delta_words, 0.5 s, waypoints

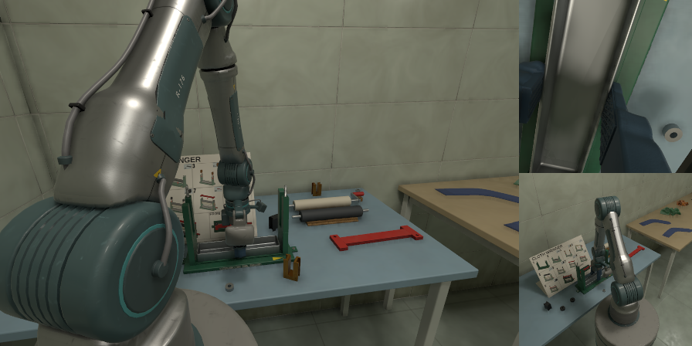R -66 446 590, 0 100 0, 14 0 -99, 55. Base. Camera 481, -1 33 95, 100 2 0

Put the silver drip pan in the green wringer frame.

R up 4 near 1 tipaway 0 open 14
